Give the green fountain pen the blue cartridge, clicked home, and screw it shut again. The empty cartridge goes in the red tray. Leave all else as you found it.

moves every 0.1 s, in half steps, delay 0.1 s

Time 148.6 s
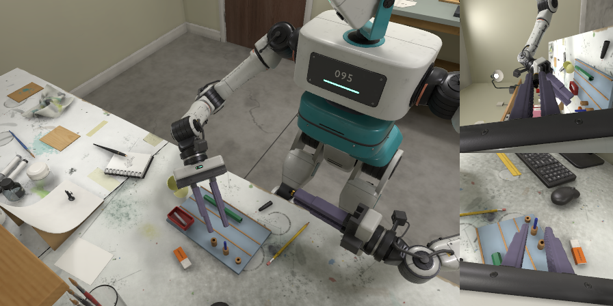C546 R489680359530558424407499463030e479669479 L534653366423501564508599509011e657636342

hold
hold
R503510488500500500494
R508518475500500500490
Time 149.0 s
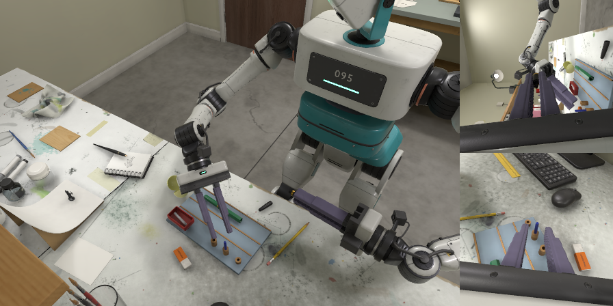C546 R490682357530557424407500464030e481670477 L534653366423501564508599509011e657636342

R511518472
R510514476500500500488
R509510480
R506508483
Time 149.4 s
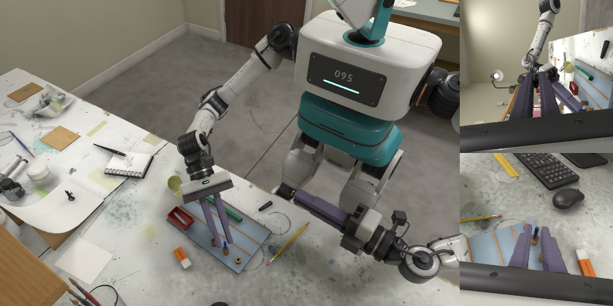C546 R492685351530557424407500463018e482671473 L534653366423501564508599509011e657636342

R504506491
R501504496
hold
hold
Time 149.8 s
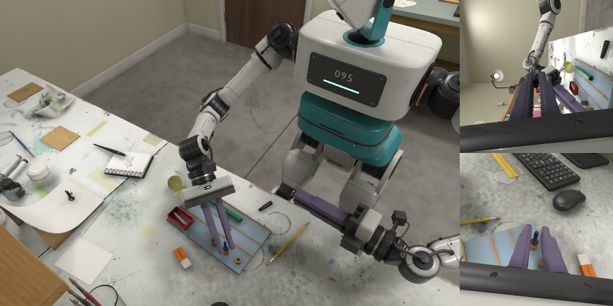C546 R493687349530557424407500463018e483671471 L534653366423501564508599509011e657636342

R500500500500500500482
hold
hold
hold
hold
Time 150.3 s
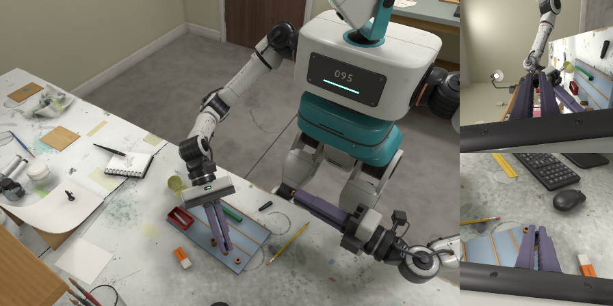C546 R493687349530557424407500463006e483671471 L534653366423501564508599509011e657636342

hold
R500476500
R500450502
R501434502503504497500
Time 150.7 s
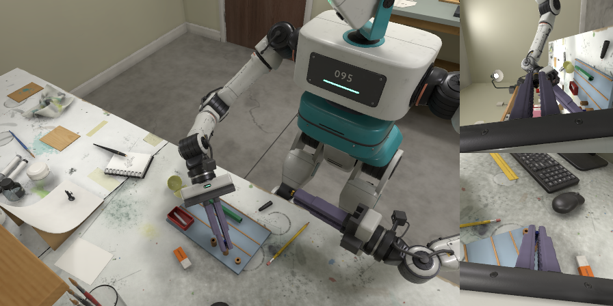C546 R493683349530557424407500463006e483670471 L534653366423501564508599509011e657636342

R504432507505510489500
R511446521512528468500e498498501
R518464533521548448500e507516512
R523476539524558438500
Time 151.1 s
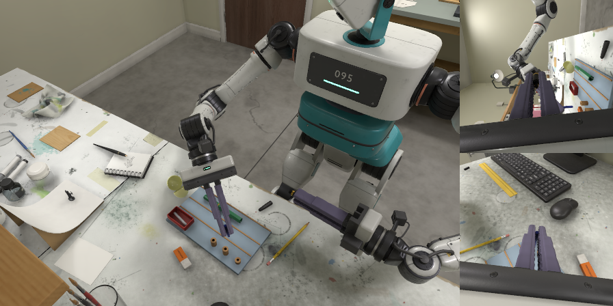C546 R495670352528558423404519480006e480667469 L534653366423501564508599509011e657636342

R525478541526560436500
R523480541527558434500
R523480541527558434500
R525482541526560436500
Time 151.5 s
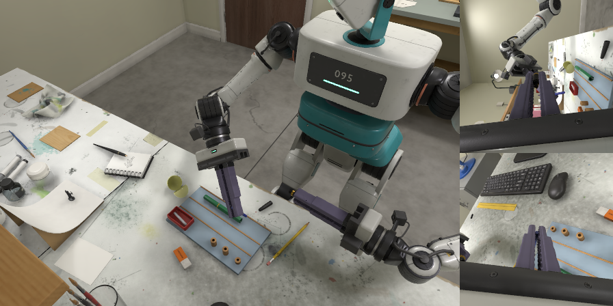C546 R500665361521560423427562528006e483671472 L534653366423501564508599509011e657636342

R525482541526560436500
R524482543526558436500e525516475
R526480544526558436500
R527480542527560434500e500490484
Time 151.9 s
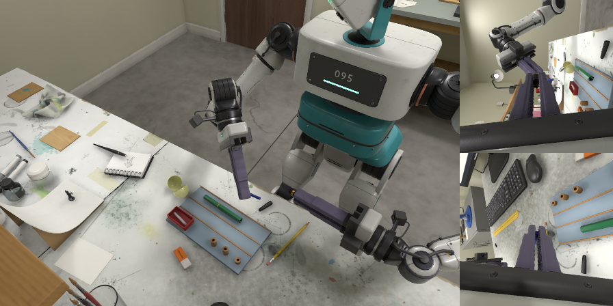C546 R506661371517565426484576563006e487675469 L534653366423501564508599509011e657636342

R527480540526558436500e464464505
R534482531525552442500e465462500
R541486516521544450500e479470485
R542492496512526470500e494480476
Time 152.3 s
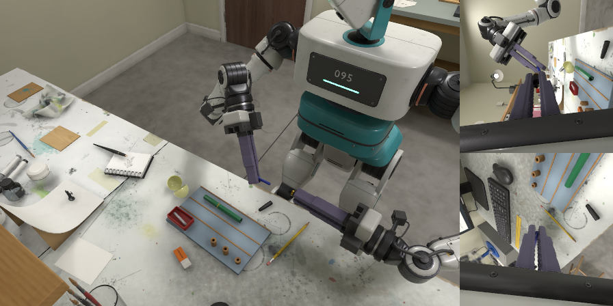C546 R513657379517570431545557569006e484670468 L534653366423501564508599509011e657636342

R533498483505510489500e505490472
R518498486
hold
R500500500
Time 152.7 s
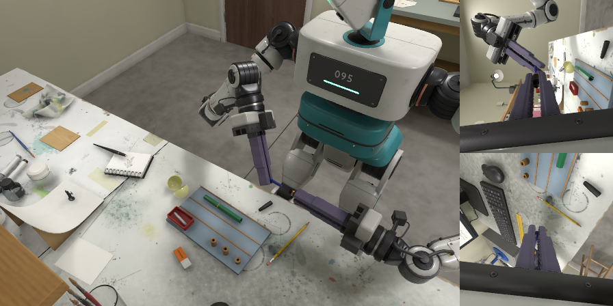C546 R519656376518571432556550567006e483667462 L534653366423501564508599509011e657636342

hold
R502500499
R511502490
R521504483
R520502484
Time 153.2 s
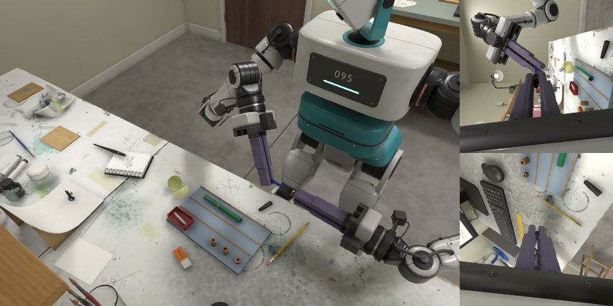C546 R520656375518571432555550567006e484667462 L534653366423501564508599509011e657636342

R515500489
R511498490
R511500490
R508500494
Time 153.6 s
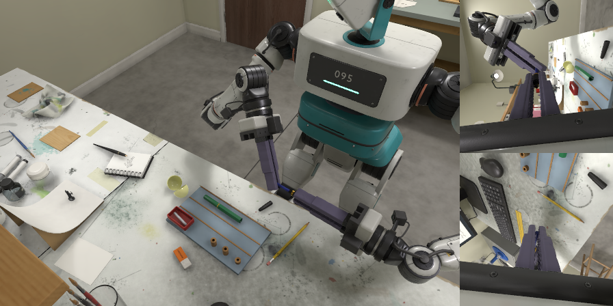C546 R523656372518571432555550567006e485667458 L534653366423501564508599509011e657636342

hold
hold
R505500495
R511500490
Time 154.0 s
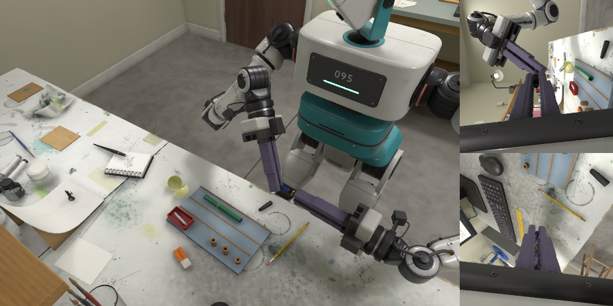C546 R524656372518571432555550567006e486667457 L534653366423501564508599509011e657636342

R513500489
R515500489
R517500488
R520500486
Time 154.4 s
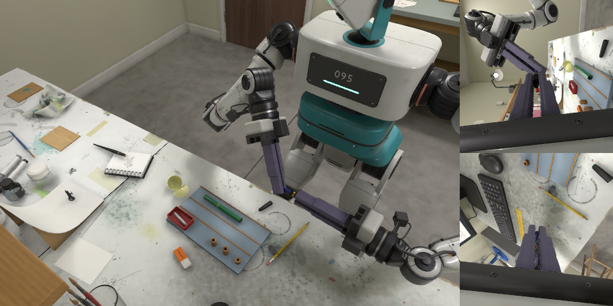C546 R526656370517571432556550566006e487666455 L535653365423501563508599509011e658636342

R524500485
R527500484
hold
R521500491
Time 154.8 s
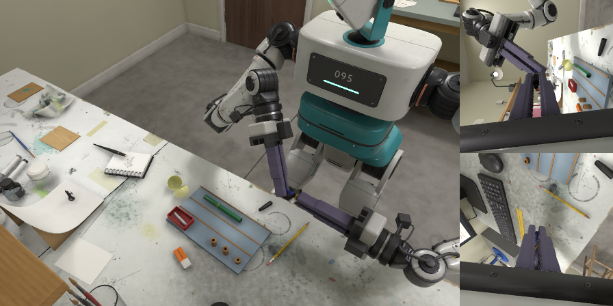C546 R528656368516572432556550566006e488665453 L536653363422501563508599509011e658636342

hold
hold
R511500499
R501500504
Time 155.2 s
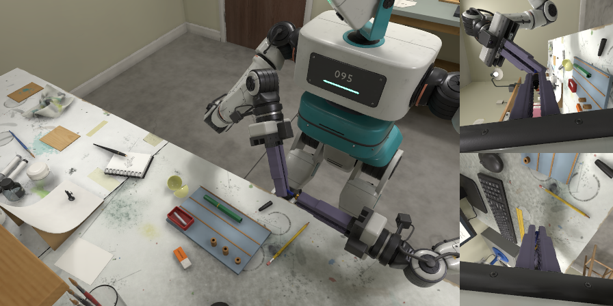C546 R528656368516572432556550566006e488665453 L536653363422501563508599509011e659636342

R494500509
R491502510
R492502508
R490500508
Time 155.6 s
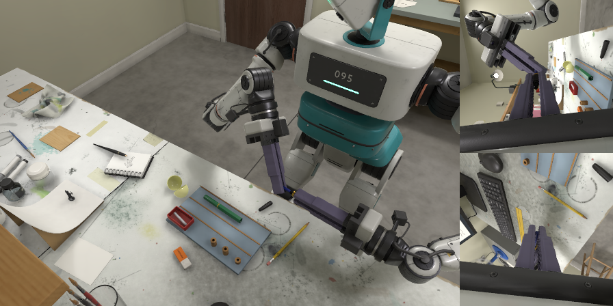C546 R526656370518571432556550566006e487666455 L534653366423501564508599509011e657636342

hold
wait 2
R498502500
R501502496502500500514
hold
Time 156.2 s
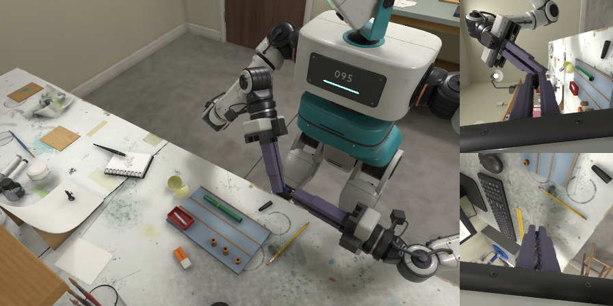C546 R526656371518571432555550567006e486667456 L534653366423501564508599509011e657636342

R500500500
hold
R499498504
R486488521
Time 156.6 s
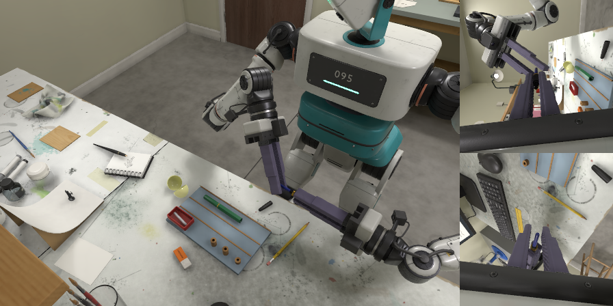C546 R526656370518571432555549567020e487666456 L534653366423501564508599509011e657636342

R471476540
R454474554498500501500
R444480560497494505503e454484571
R443498546486470521500e456490596
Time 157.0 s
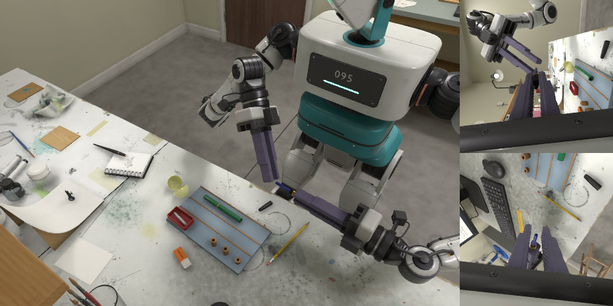C546 R518652380518570431554551567020e479664466 L534653366423501564508599509011e657636342

R449514524474446539500
R458522510470434546500
R468524502467432550500
R474526498465430551500
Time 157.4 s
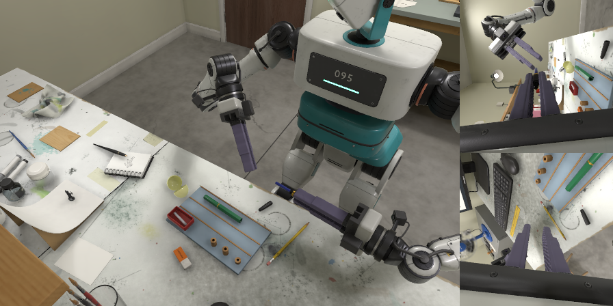C546 R509654385526565428515570569023e476666482 L534653366423501564508599509011e657636342

R474528498464430553503
R471528499464430553500
R471528501465430551500e503504505
R472530503467430551500e502502492
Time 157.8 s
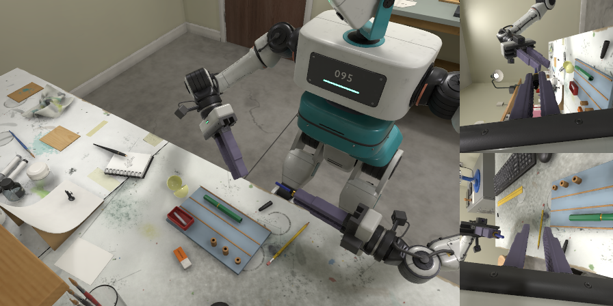C546 R502660385540559430453579540026e477667491 L534653366423501564508599509011e657636342

R472530503466430553503e498496485
R470530503464430553500e495492478
R470532503464430553500
R470532503466432553500
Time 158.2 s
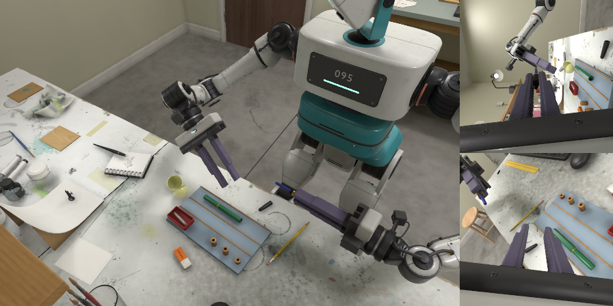C546 R495667386553561441417551477029e476666486 L534653366423501564508599509011e657636342

R470532503467432551503
R478540497468434548500
R488546491473444543500
R506542485483468527500
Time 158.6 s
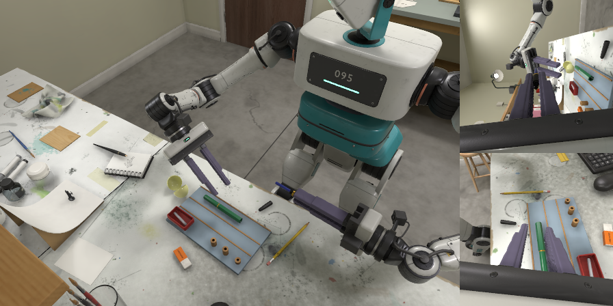C546 R490676386556568454430509429032e475663480 L534653366423501564508599509011e657636342

R516532483494488509500
R513520489500498502500
hold
hold
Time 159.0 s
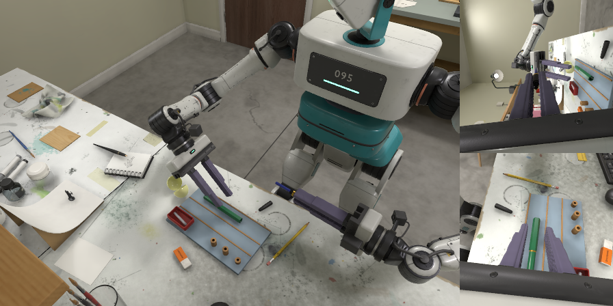C546 R492682383555571456437500422032e476664478 L534653366423501564508599509011e657636342

hold
R508516492500502500491
R518534486
R520538484
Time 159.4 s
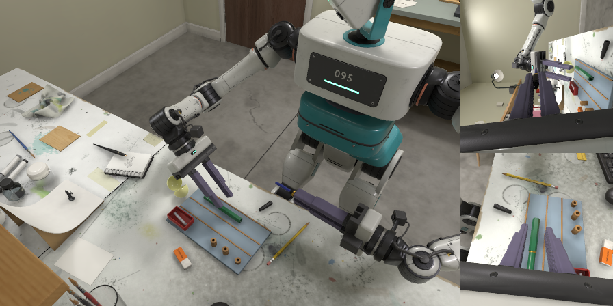C546 R493683382555571455437500423032e477665478 L534653366423501564508599509011e657636342

R517536488
R513530491
R508522494e511514497
R503512497
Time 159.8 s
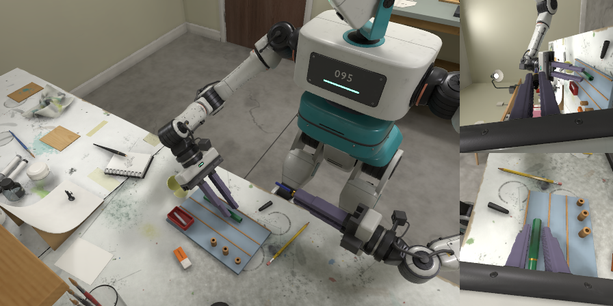C546 R496691380555571455437500423023e479668478 L534653366423501564508599509011e657636342

R500506498
hold
hold
R500498500500500500477
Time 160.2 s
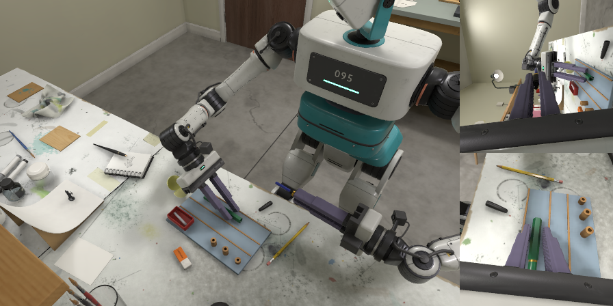C546 R497693379555571455437500423023e480670477 L534653366423501564508599509011e657636342

hold
R500500500
hold
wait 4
R500474500
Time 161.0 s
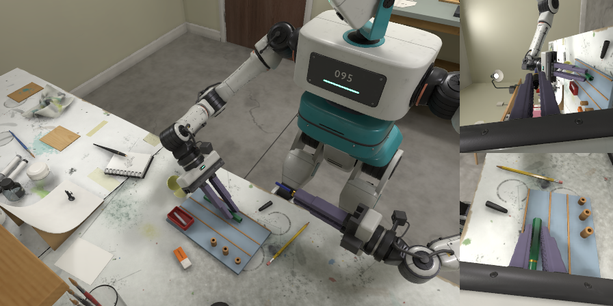C546 R497693379555571455437500423016e480670477 L534653366423501564508599509011e657636342

R501444502497500503500
R507424512487500511500
R515418522477500517500
R518414527469500523500
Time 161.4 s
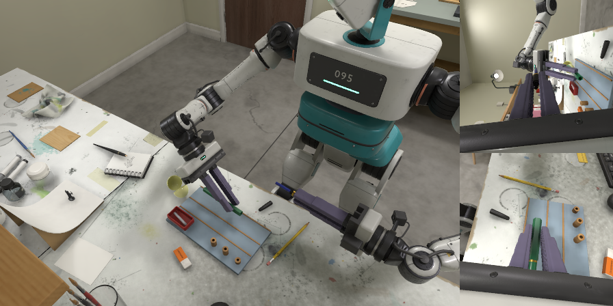C546 R498680381550571450436491423016e477667481 L534653366423501564508599509011e657636342

R522414528467498525500e493498544
R524412529465498524500e495498538
R527416525467500525500e495494530
R542432506477500517500
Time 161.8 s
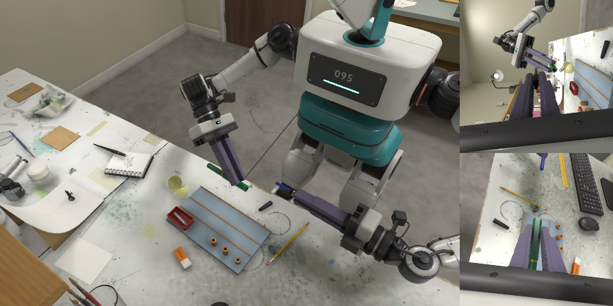C546 R503660387536564432442459430016e475666490 L534653366423501564508599509011e657636342

R553456484490498508500
R548480473495498503500
R535494476
R517498488
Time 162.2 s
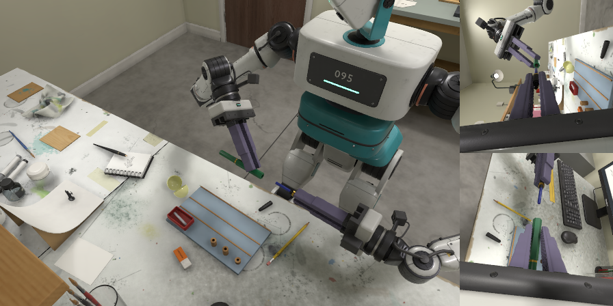C546 R512652384532561428445450433016e475664484 L534653366423501564508599509011e657636342

R505500497
hold
R500500500
R500500498
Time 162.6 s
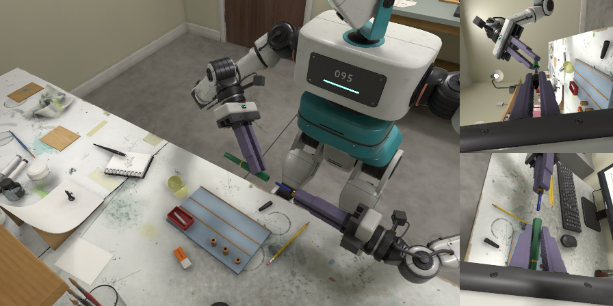C546 R514652383532561427445450434016e476665482 L534653366423501564508599509011e657636342

R513500491502500500500
R523500483
R525500482
R525500482
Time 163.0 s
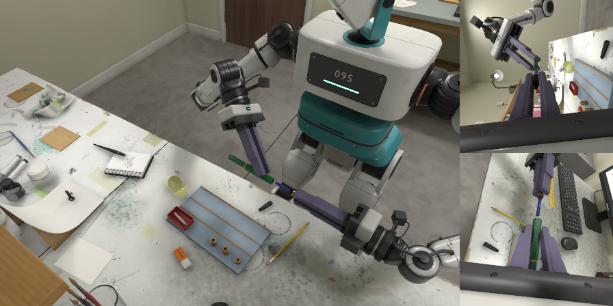C546 R518652380532562428445450433016e476664478 L534653366423501564508599509011e657636342

R531500477
R534500471
R529500476
R520500484
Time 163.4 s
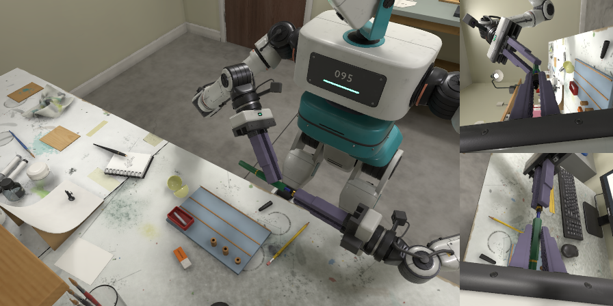C546 R525652374532562428445450433016e478664469 L534653366423501564508599509011e657636342

R516500487 L498500501
R513498489 L497500503
R510498492
R509498496 L496500507
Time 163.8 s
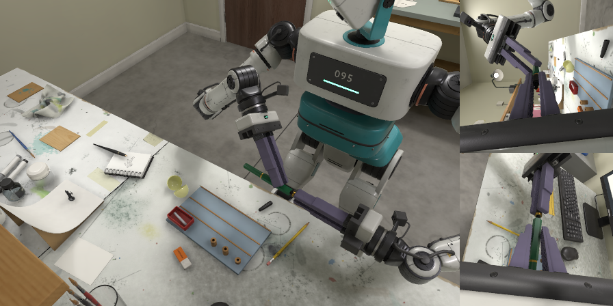C546 R527652372531562428445450433016e479663467 L534653365423501563508599509011e657636342

hold
hold
R500498502 L496500507
R494498509 L497500505
hold
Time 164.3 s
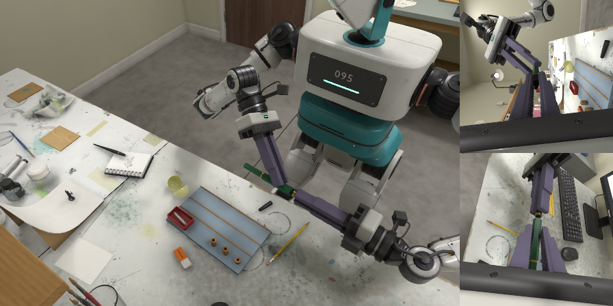C546 R527652373532562428445450433016e479663467 L534653366423500564508599509011e657636342

R502500500
R508500494 L500500500e500490498
R511500490 L498500501e499488498
R508500494
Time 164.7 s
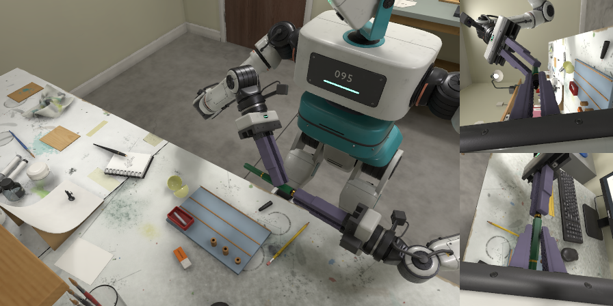C546 R527652372532562428445450433016e479663467 L534653366423501563508599509011e657635341

hold
hold
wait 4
L497500503467500525500
L497500503433500553500
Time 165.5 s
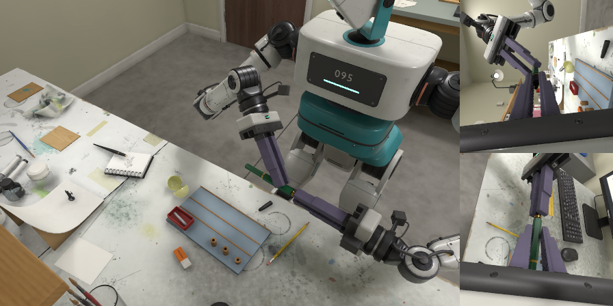C546 R527652372531562428444450433016e479663467 L534653366423501564505600505011e657635341

R504502499 L497500503418500566500
L497500503410500570500
L497500503408502572500
L497500503408502572500
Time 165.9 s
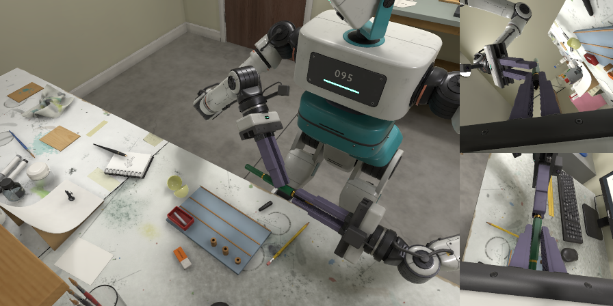C546 R527652372532561428445450433016e479664467 L534653366423500563457574447011e658641343

L497500503410500572500
L497500503410500572500
L497500503407500574500
L497500503407500574500
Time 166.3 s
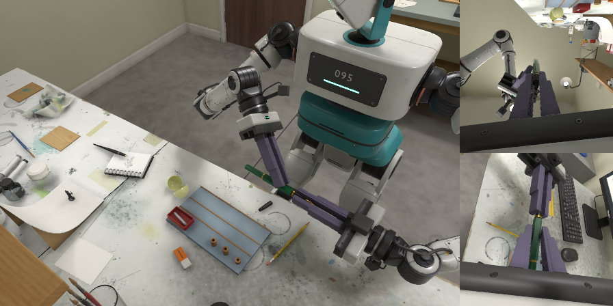C546 R527652372532561428445450433016e479664467 L534653366423500564436494423011e658647345

L495500503410500572500
L495500503410500572500e496524507
L498500501407500574500
L498500501407500574500
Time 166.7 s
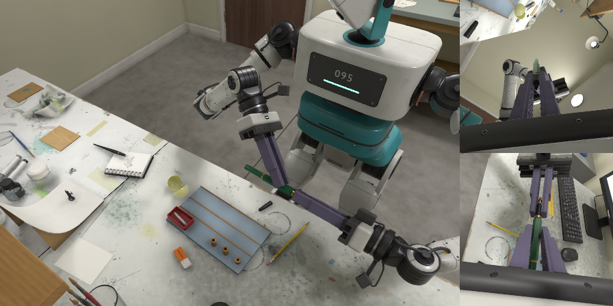C546 R527652372531562428445450433016e479664467 L534653366423501564457425449011e657651346

L496500501409500574500
L496500501409500574500
L496500501409498574500
L498498501409500574500
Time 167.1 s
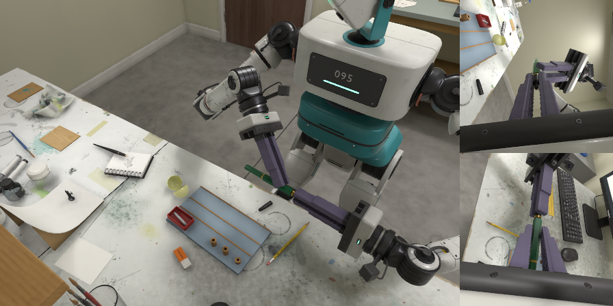C546 R527652372531562428445450433016e479664467 L534653366423501564510401514011e656658349

R504500499 L498498501409500574500
L498500501411500575500
L498500501411500575500
L498498501409500574500
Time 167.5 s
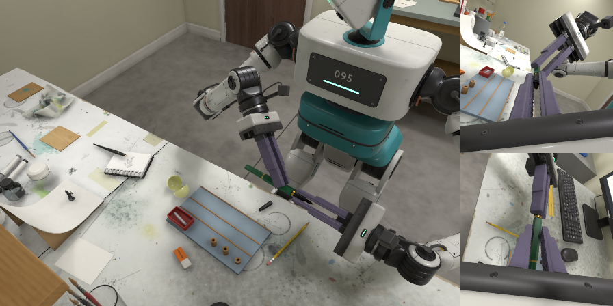C546 R527652372532562428445450433016e479664467 L534653366423501564555452568011e654665353

L498498500410500572500e484528517
L500500500410502572500
L500500500409502574500
L500500500409500574500
